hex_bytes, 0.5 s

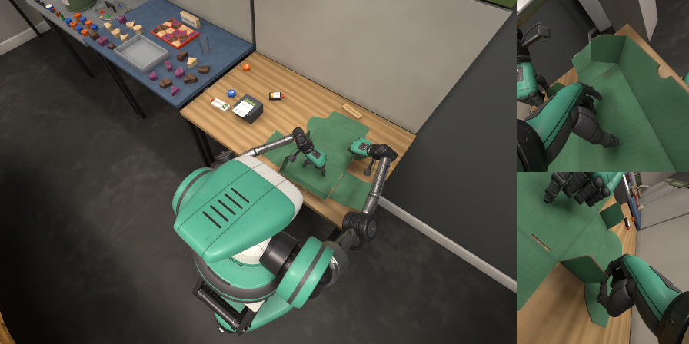R 431 1082 687, 23 92 32, -79 -2 62, 0, tips 17 40 105, 20 51 107, 6 44 68, -10 41 61, -22 40 55. L 224 1108 614, 2 100 2, -86 1 51, 58, tips 15 4 124, 15 -95 125, 6 -44 74, -10 -41 66, -21 -39 59. Base. Camera 1124, -3 88 48, 100 4 0

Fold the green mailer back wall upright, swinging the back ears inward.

8E08076837F77877FBFFF8218C079782275178C8008027FC80180E7F57F87FE7F280080581B8008008006A58017F07F88037F3800800800800800800800800800800800800800
